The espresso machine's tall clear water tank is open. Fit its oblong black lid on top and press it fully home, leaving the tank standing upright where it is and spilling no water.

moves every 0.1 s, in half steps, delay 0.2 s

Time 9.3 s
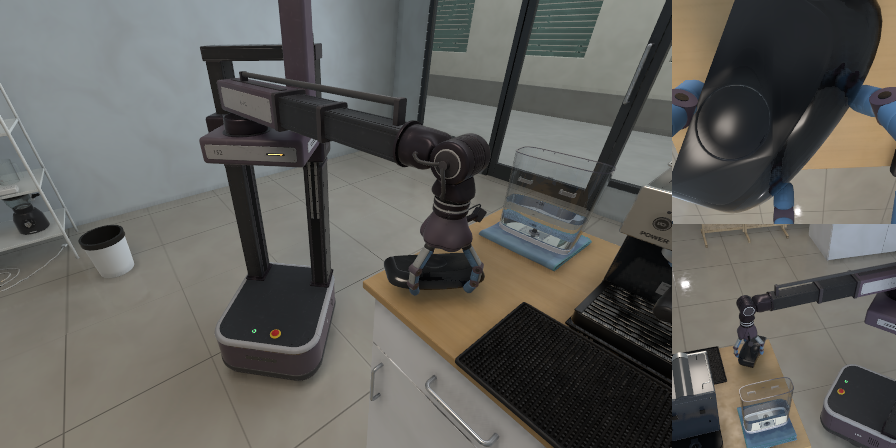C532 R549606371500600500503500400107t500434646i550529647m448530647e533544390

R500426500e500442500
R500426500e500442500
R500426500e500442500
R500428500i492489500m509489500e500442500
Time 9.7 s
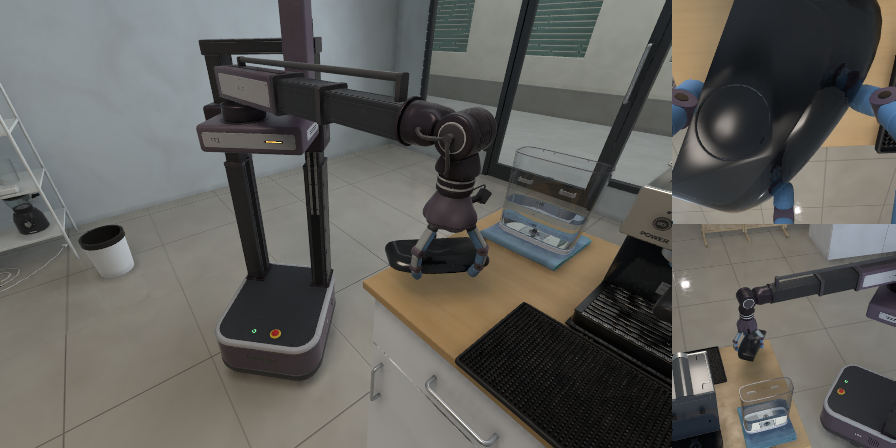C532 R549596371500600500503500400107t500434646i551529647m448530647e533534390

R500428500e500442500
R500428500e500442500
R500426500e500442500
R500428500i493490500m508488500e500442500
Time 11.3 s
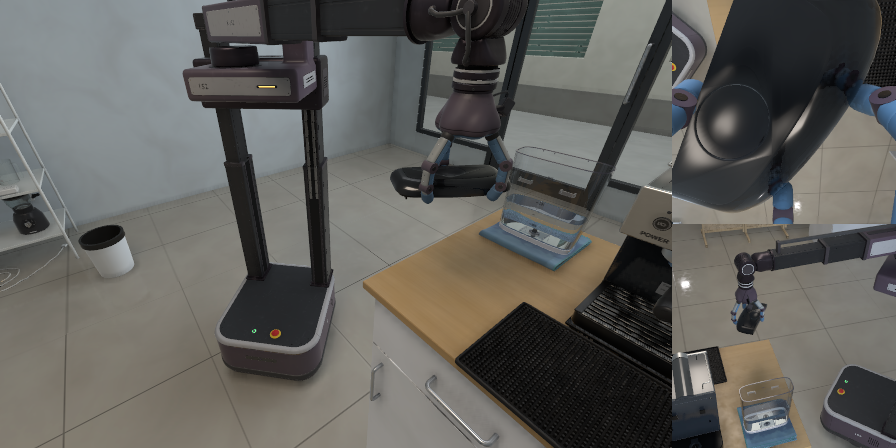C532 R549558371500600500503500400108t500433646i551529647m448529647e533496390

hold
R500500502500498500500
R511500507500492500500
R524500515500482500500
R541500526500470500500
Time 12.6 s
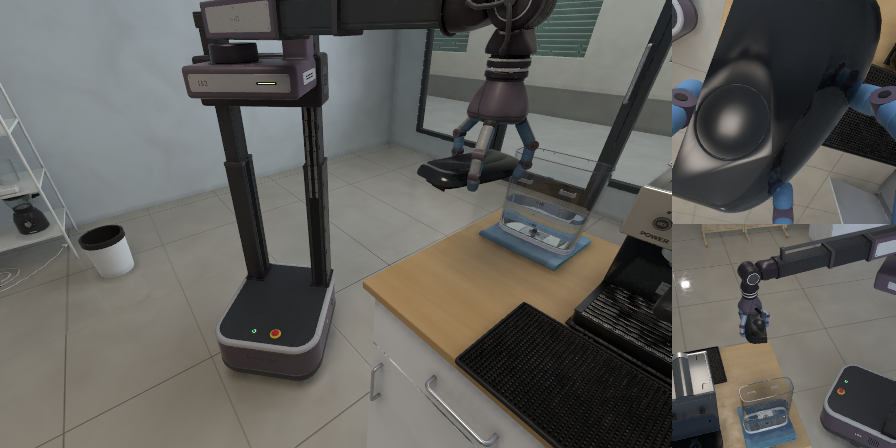C532 R567557383500600499548499412108t500433646i551529647m448529647e550496401

R567500545500450500500
R569500545500450500500
R567500543500450500500
R569500545500448498500
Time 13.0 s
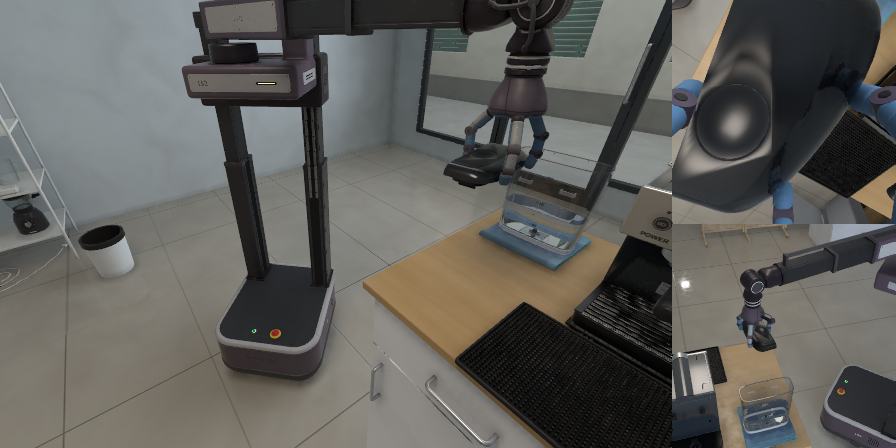C532 R578557390501600499572499430108t500433646i551529647m448529647e560496408

R569500545500448498500
R569500545500448498500
R567500543500450500500
R569500543500450500500
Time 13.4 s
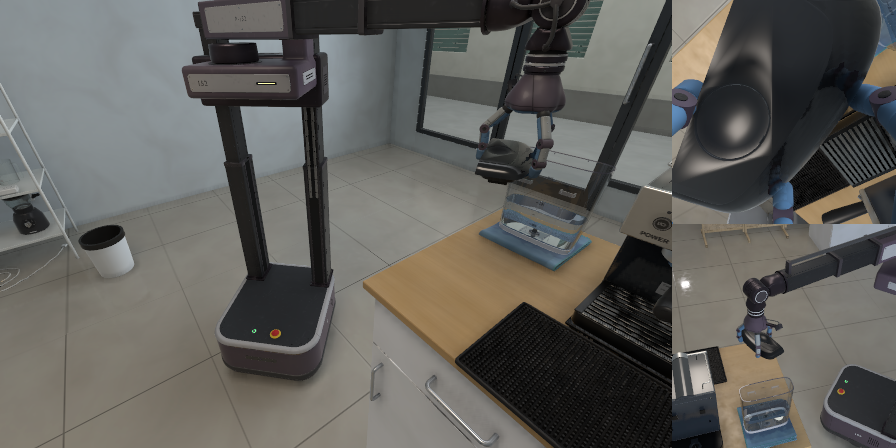C532 R590557397502600499589498454108t500433646i551529647m448529647e570496414

R567500543500450500500
R569500545500448498500
R567500545500448498500
R569500545500448498500
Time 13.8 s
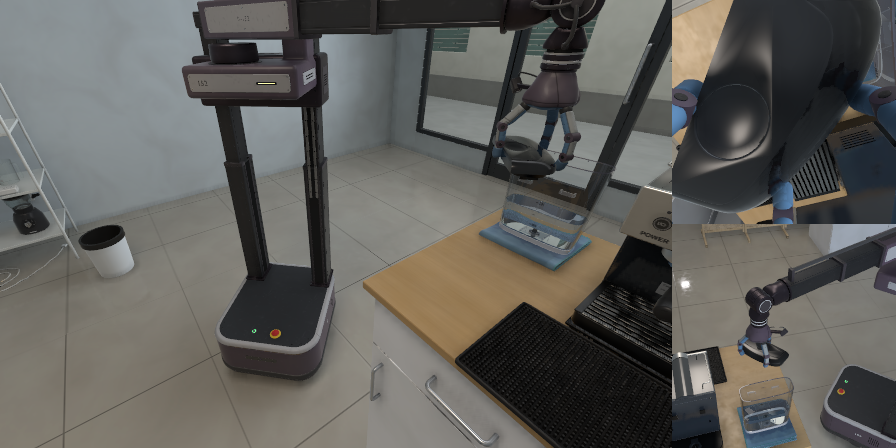C532 R601557405502600499598498482108t500433646i551529647m448529647e580496420

R569500545500448500500
R569500543500448500500
R569500545500448500500
R567500543502450500500
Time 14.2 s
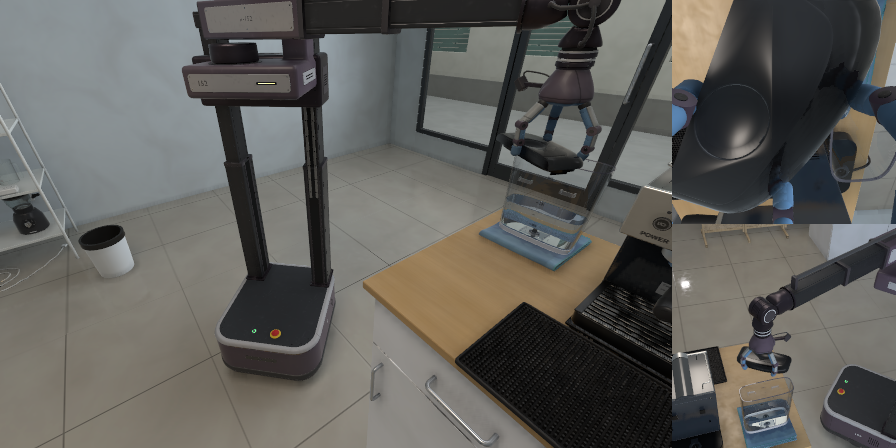C532 R613557412502600500599498511108t500433646i551529647m448529647e591496426

R567500545502450500500
R563500539502454498500
R557500538500458498500
R545500529500466498500
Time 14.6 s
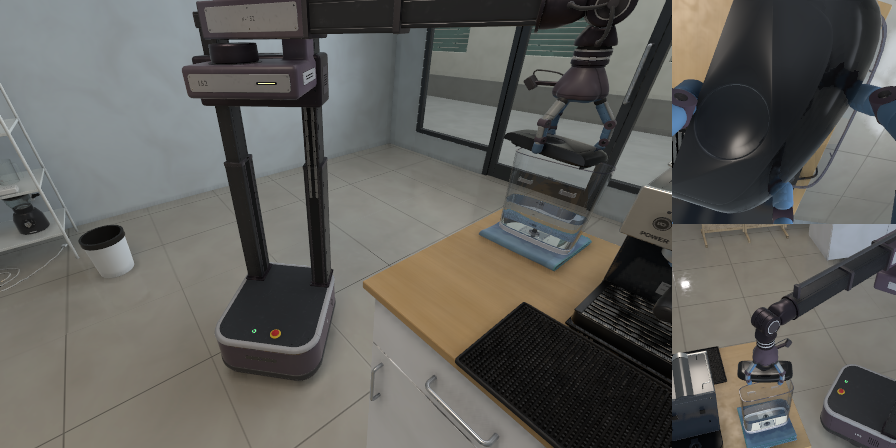C532 R624557419502600501592498540108t500433646i551529647m448529647e602496431

R535500522500474500500
R522500514500484500500
hold
hold
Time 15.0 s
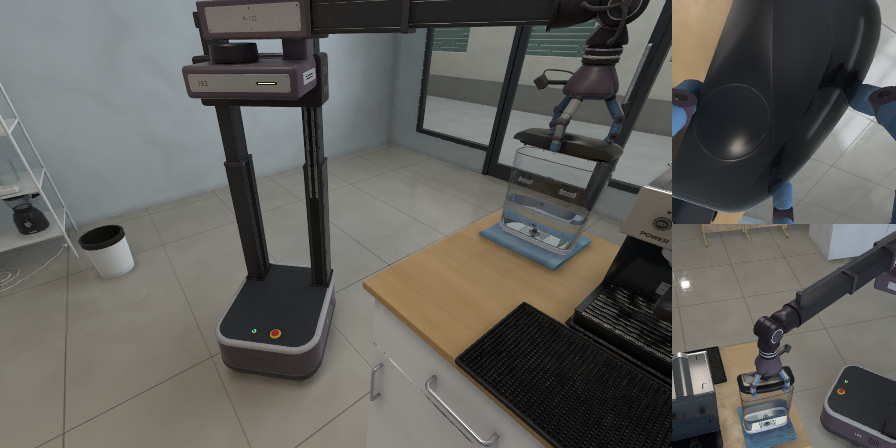C532 R631557424502600502582497557108t500433646i551529647m448529647e608496434

hold
hold
hold
R500502498
R498504500
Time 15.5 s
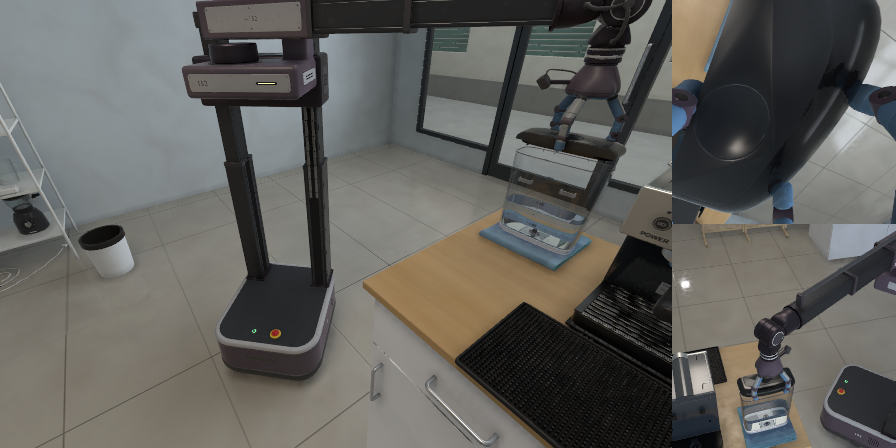C532 R632557425502600502581497558108t500433646i551529647m448529647e608496434

R500506500
R500506500
R500508500
R498508500
R498510500
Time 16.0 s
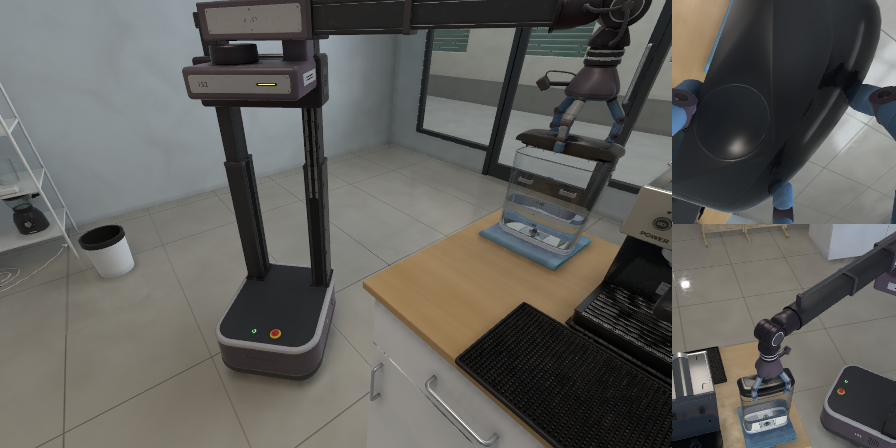C532 R632558425503600502581497558108t500433646i551529647m448529647e608497434

R500510500
R500512500
R500512500
R500514500
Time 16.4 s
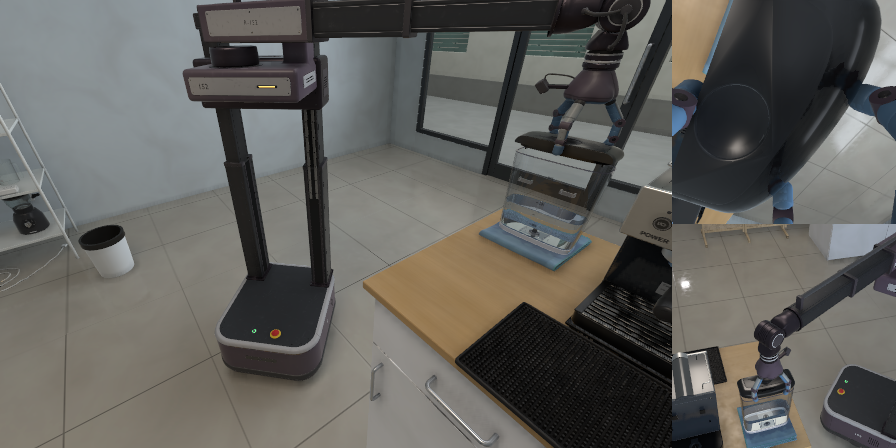C532 R632560425503600502581497558108t500433646i551529647m448529647e608498434

R500512500
R500512500
R500512500
R498512500
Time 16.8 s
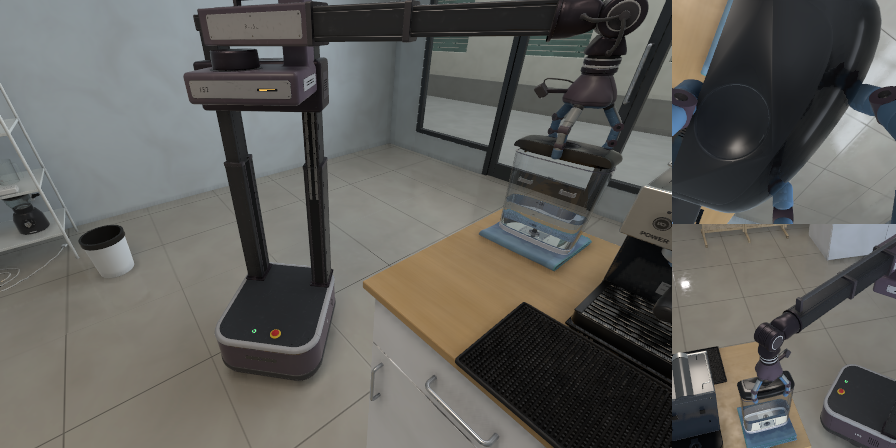C532 R632562425503600502581497558108t500433646i551529647m448529647e608501434

R498512500
R498510500
R500508500
R500506500
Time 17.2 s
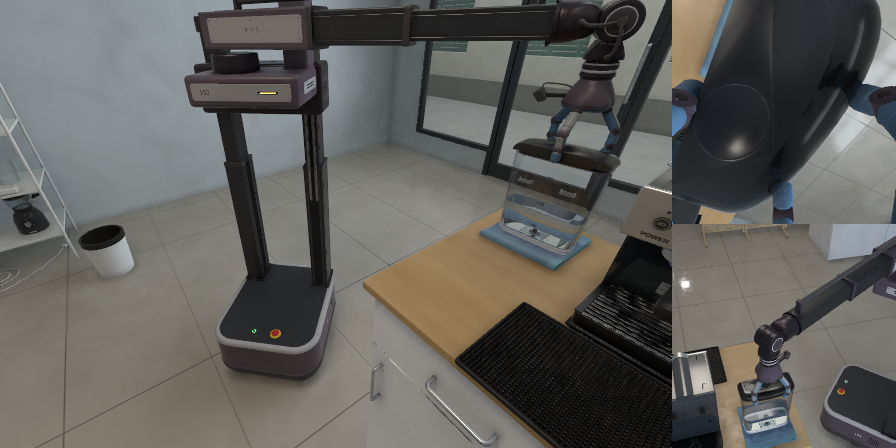C532 R632564425503600502581497558108t500433646i551529647m448529647e608503434

R500506500
R500506500
hold
R500500500500500500500
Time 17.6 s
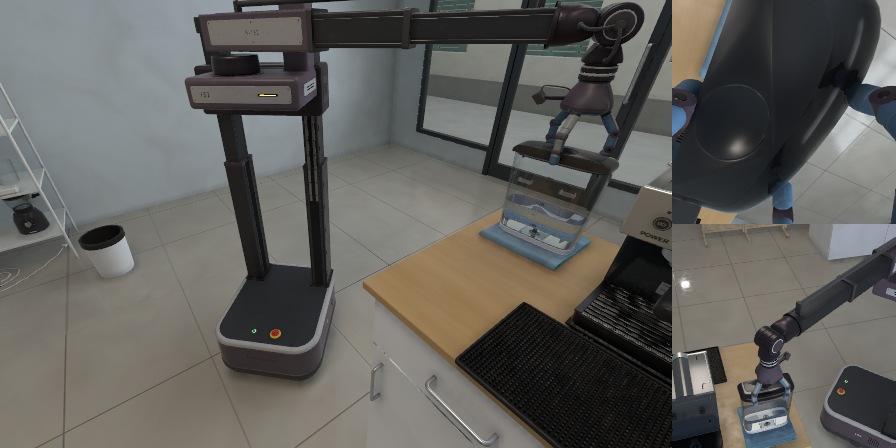C532 R632565425502600501581498558108t500433646i551528647m448529647e608504435

hold
hold
hold
hold
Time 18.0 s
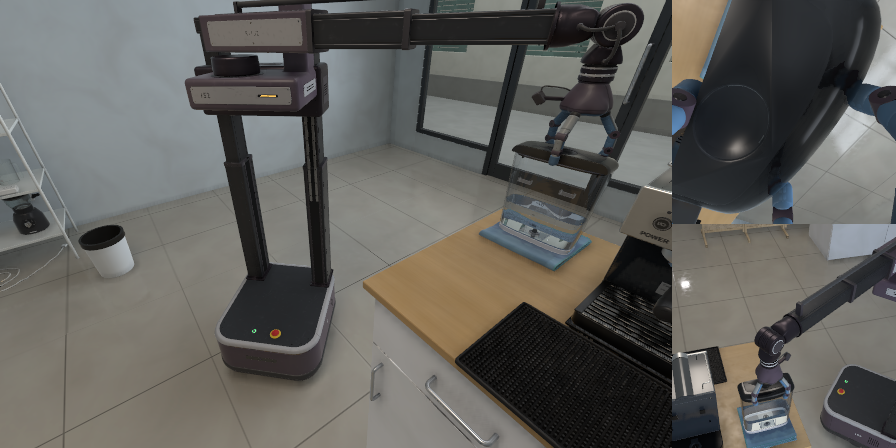C532 R632565425501600501581498558108t500433646i551528647m448529647e609504435

R500500500500500500500
hold
hold
hold
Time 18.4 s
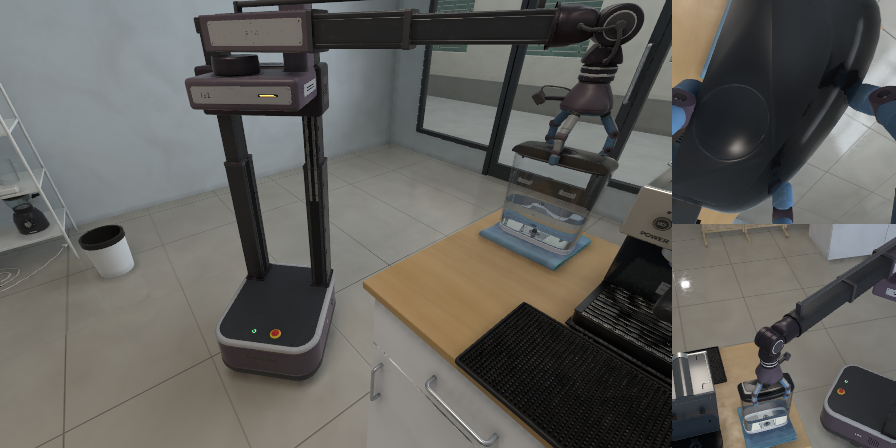C532 R632565425501600501581499558108t500433646i551528647m448529647e609504435

Rt500515501i494492500m508492500
Rt500507501i497496500m503496500
Rt500499500i501500500m499500500
Rt500499500m499500500
Rt500499500i502501500m498501500
Rt500499500i502501500m498501500
Rt500497500i504502500m496502500
Rt500493500i510506500m492505500
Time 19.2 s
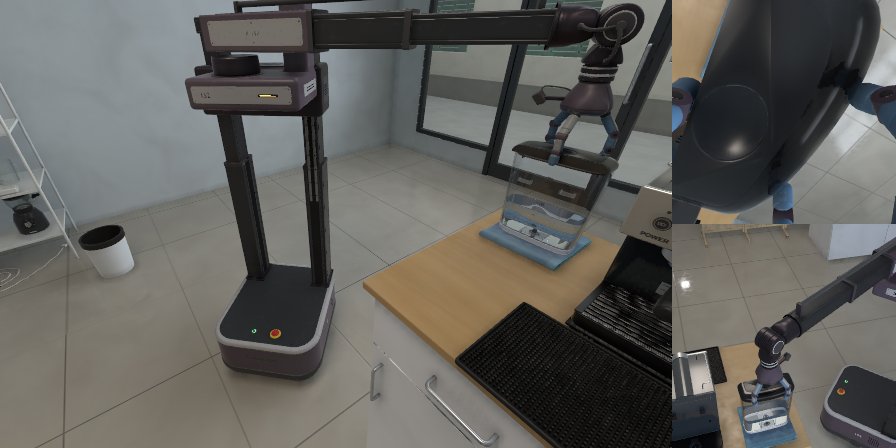C532 R632565425501600501581499558113t500430646i553530647m446530647e609504435

Rt500496501m492505500
Rt500499501
Ri503502500m498502500
Rt500502500
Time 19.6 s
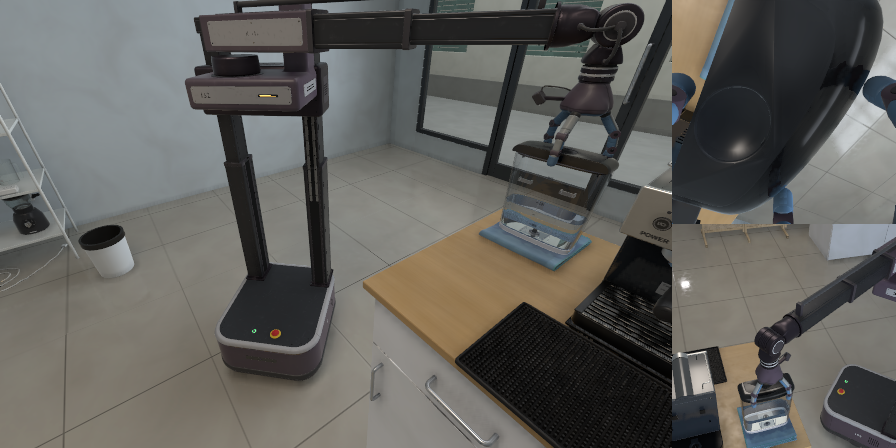C532 R632565425501600501581498558129t500425647i562535647m438535647e609504435

hold
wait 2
R500492500e500494500
R500478500e500480500
R500462500e500462500
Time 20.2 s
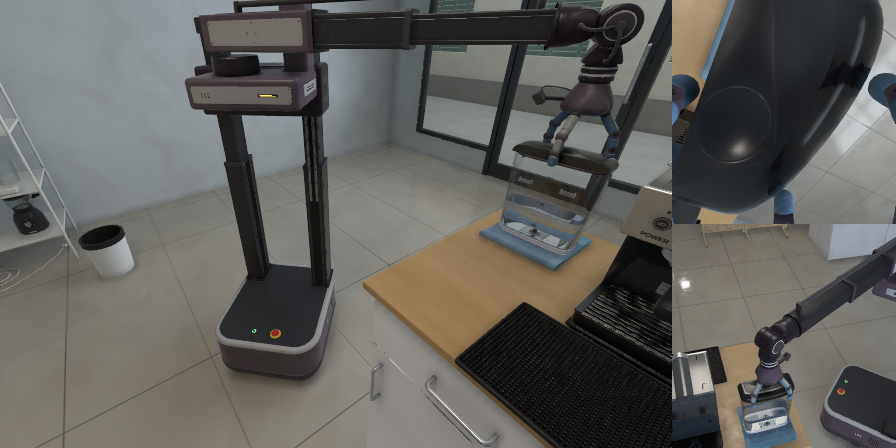C532 R632565425501600501581498558130t500427647i564536647m437536647e609504435

R500452500e500452500
R500454500e500456500
R500470500
hold
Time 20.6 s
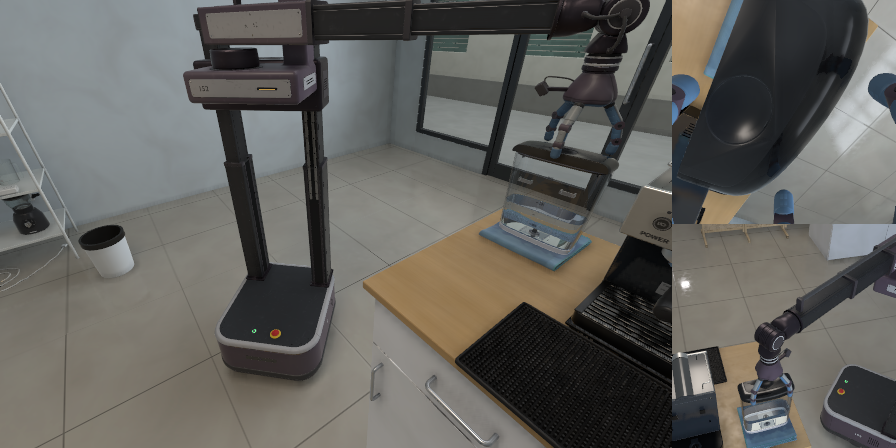C532 R632559425501600501581498558130t500427647i564536647m437536647e609497435

hold
hold
hold
hold
R485500490
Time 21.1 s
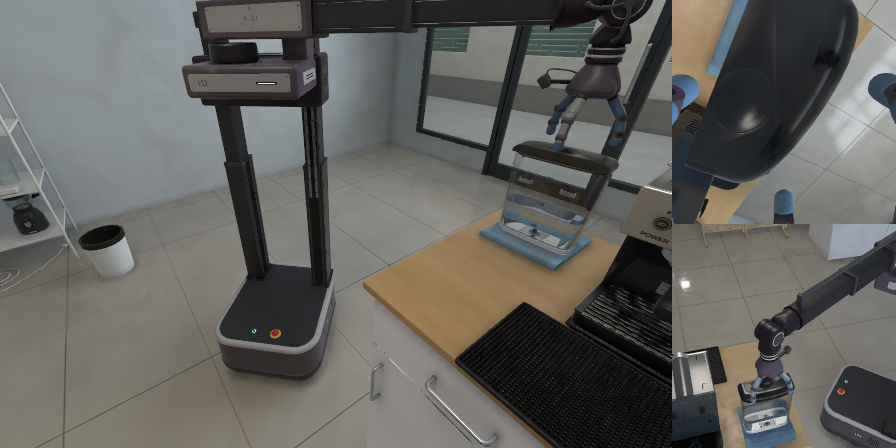C532 R632557425501600501581498558130t500427647i564536647m437536647e609495435

R470500479
R450500465498500502500
R441500460
R445500462
R456500469
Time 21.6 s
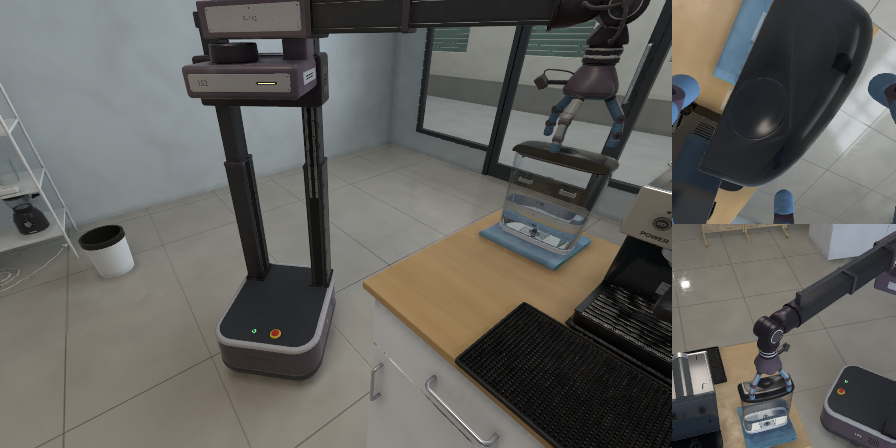C532 R627557421501600500581499558130t500427647i564536647m437536647e603495431

R472500481
hold
R496500498
hold
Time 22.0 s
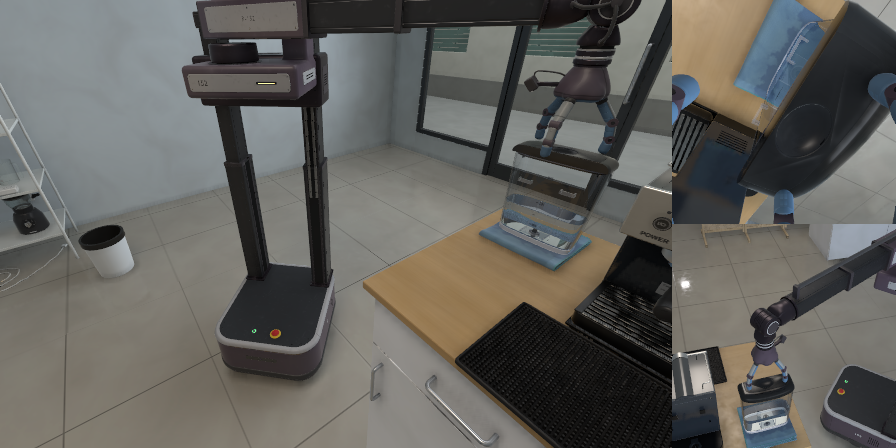C532 R620557416500600500581500558130t500427647i564536647m437536647e598495428

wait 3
R500502500
R500506500
R500508500
R500508500
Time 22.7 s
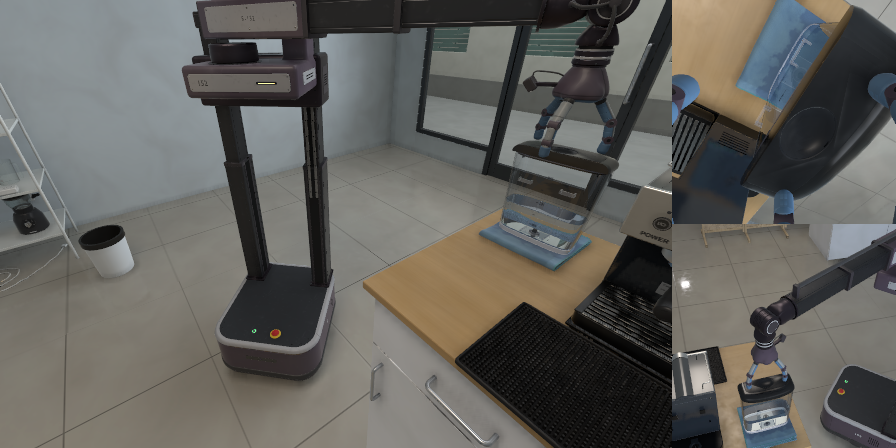C532 R620557416500600500581500558130t500427647i564536647m437536647e598496428

R500510500
R500510500
R500512500
R500512500
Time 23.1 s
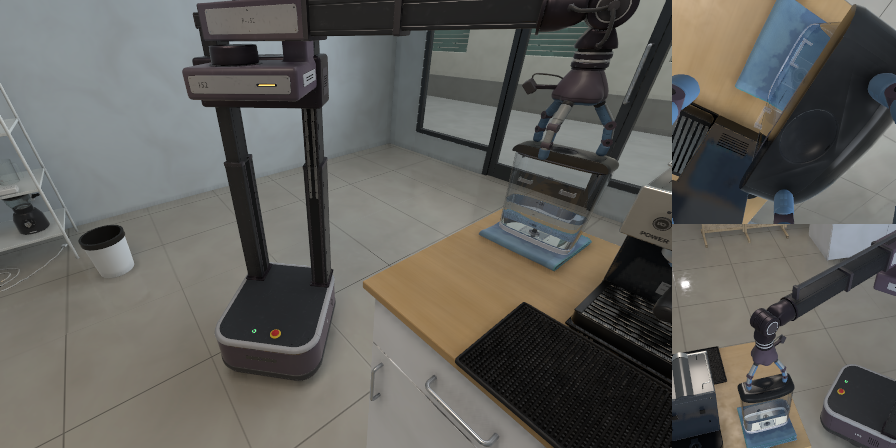C532 R620559416500600500581500558130t500427647i564536647m437536647e598497428

R498512500i499500500
R500514498
R502516498
R504502498500500500500i500498500e502498502
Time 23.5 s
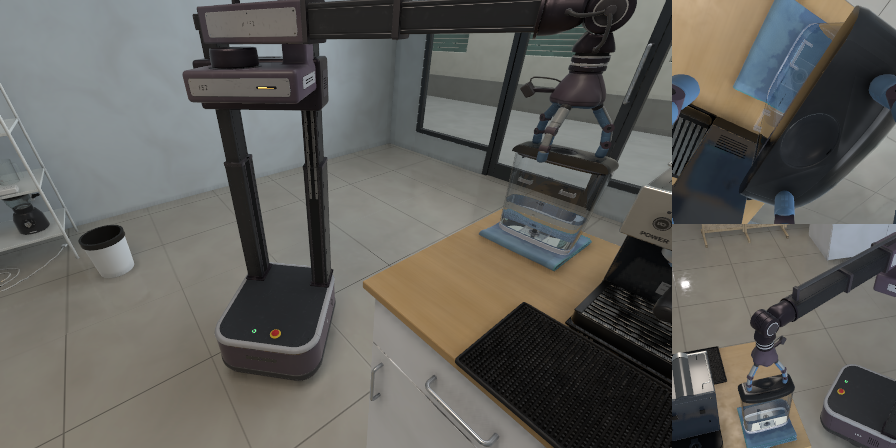C532 R620560416502600501581498558131t500427647i563538647m436538646e597499428

R506500497498500502500
R506500497i501495501m502495502
Rm502496501
Ri500496501m502496501
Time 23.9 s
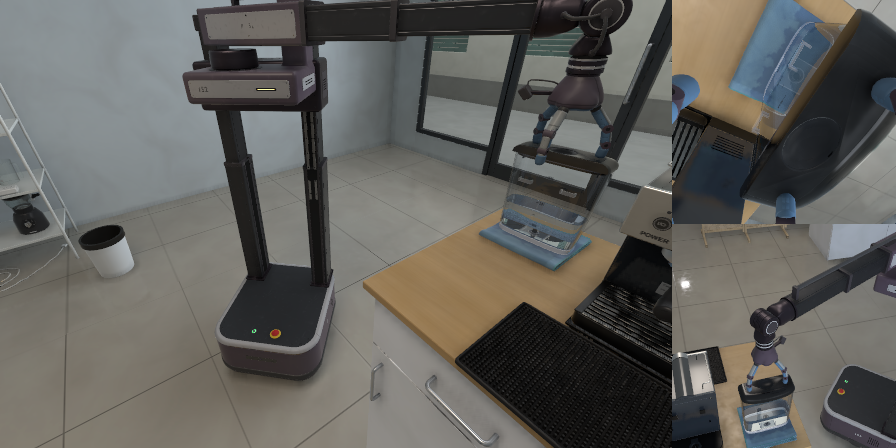C532 R620560416504600503581495558132t500427647i563538646m436538646e596499427

Ri500497501m502497501
R502498498
R502484500e508482503
R502468500i499498501e508466503
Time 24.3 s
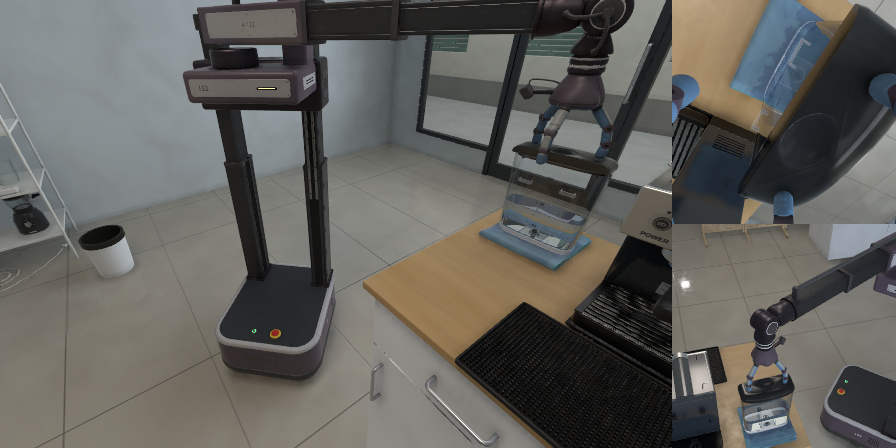C532 R620560416503600502581496558131t500427647i564536646m436536646e596499427

R502454500i499499501m502499501e506454503
R498454500i499502500m500502500e504454502
R498468500i500502500m499502500e502470500
hold
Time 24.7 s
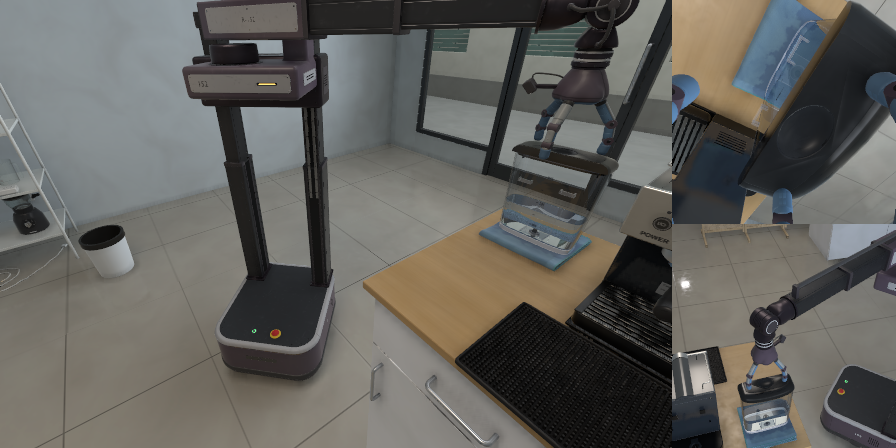C532 R620555416502600501581498558128t500427647i563534647m438534647e597493428

hold
hold
R479500510t500498500i502501500m498501500
R458500523t500493500i506504500m493504500
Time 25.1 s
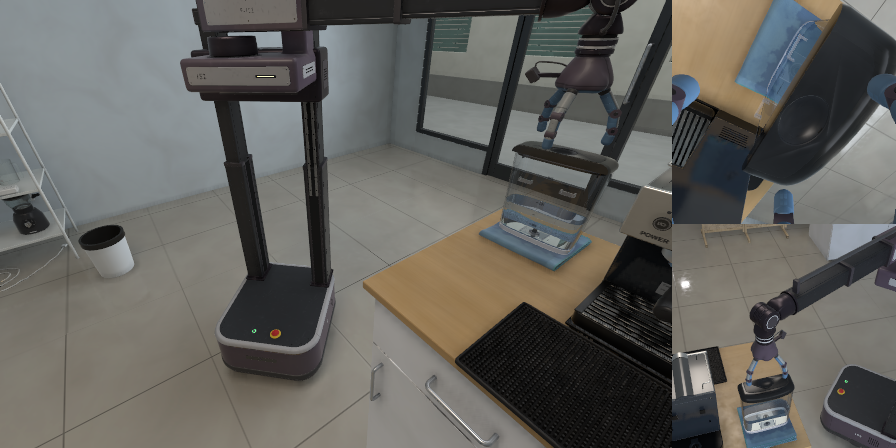C532 R620553416502600501581498558129t500427647i563536647m437536647e597491428

R424500541t500491500i507505500m492505500
R401498553500500502500
R384498563
R380500566
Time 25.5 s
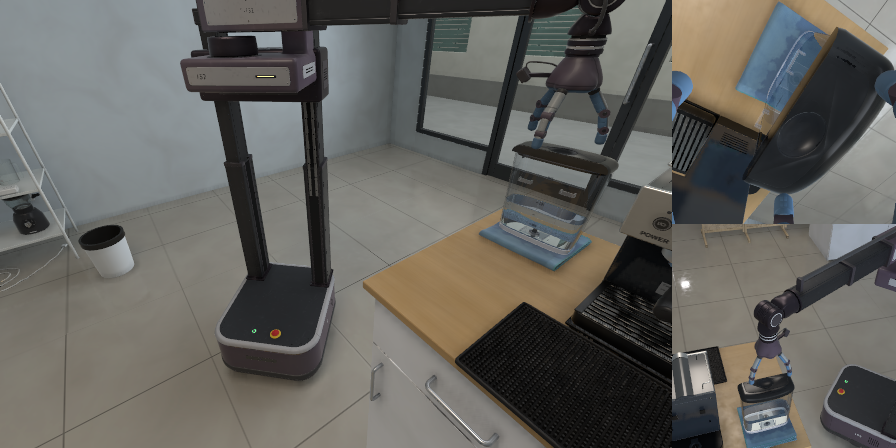C532 R613553420502600501581498558142t500419647i570540647m429541647e588491433

R379500568m501500500
R380500566498500502500
R388500563
R399500555
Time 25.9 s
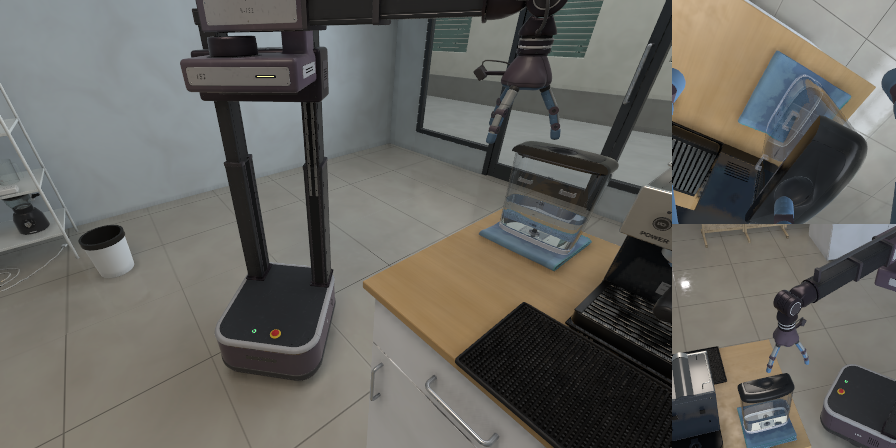C532 R594553431501600501581499558142t500418647i571541647m429541647e568491444

R420500545
R439500533
R464500520
hold
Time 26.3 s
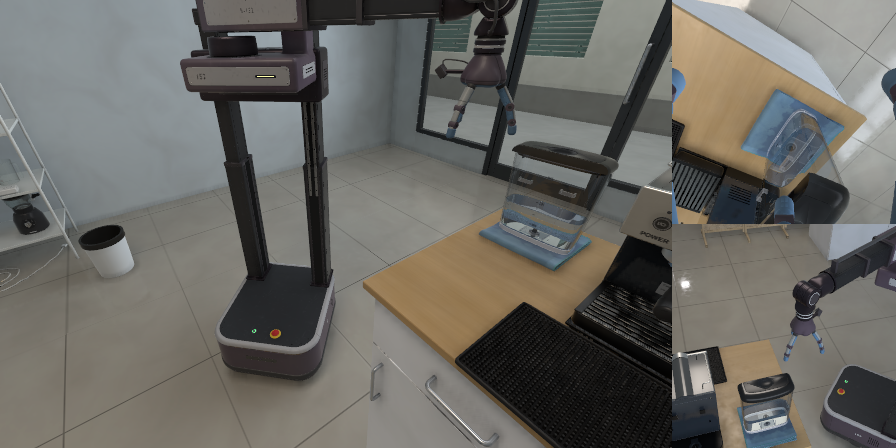C532 R577553440500600500581500558142t500418647i571541647m429541647e554491452

hold
R500500500
hold
hold
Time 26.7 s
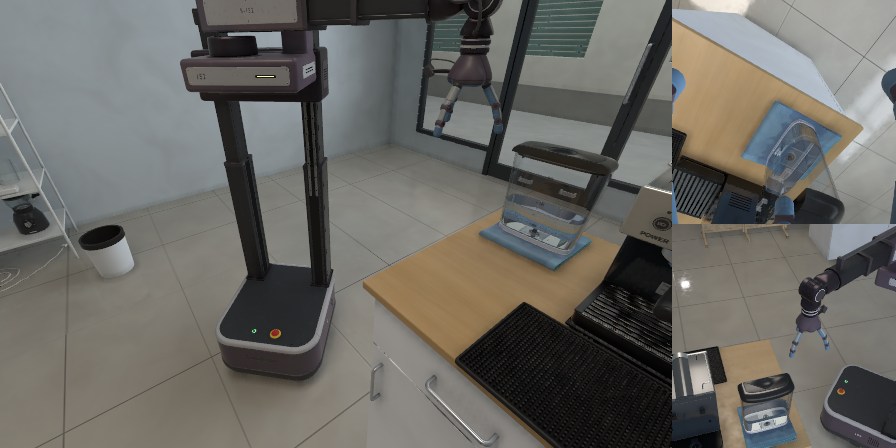C532 R574553442500600500581500558142t500418647i571541647m429541647e552491453

hold
hold
hold
hold
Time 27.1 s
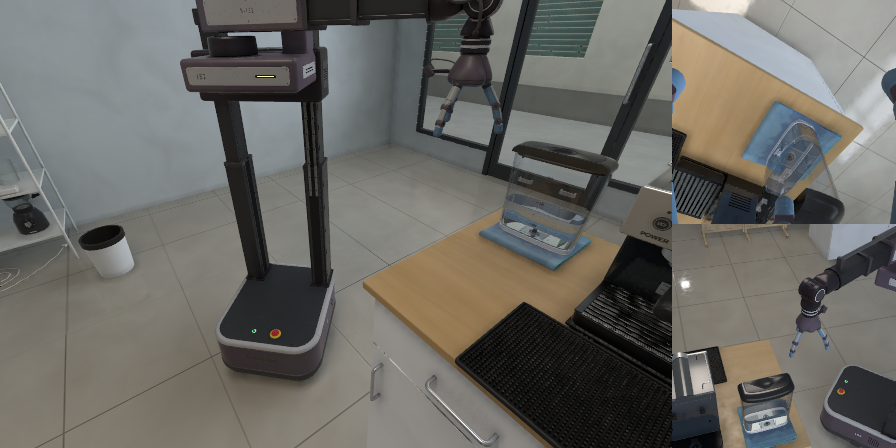C532 R574553442500600500581500558142t500418647i571541647m429541647e552491453

hold
hold
hold
hold
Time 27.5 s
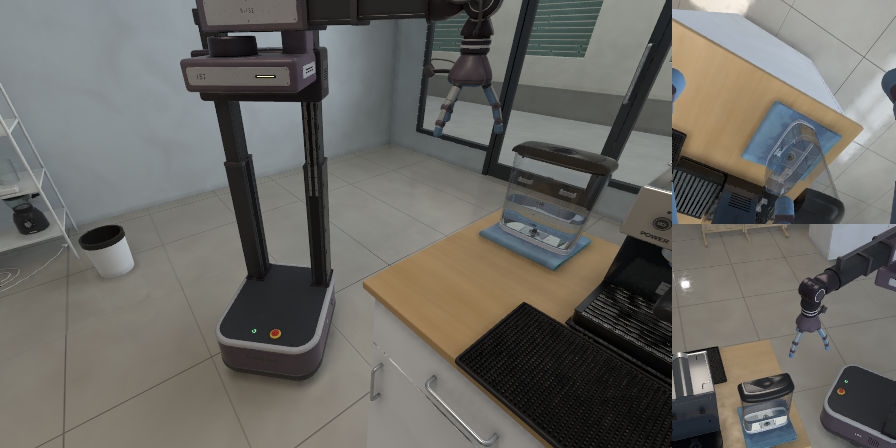C532 R574553442500600500581500558142t500418647i571541647m429541647e552491453

done
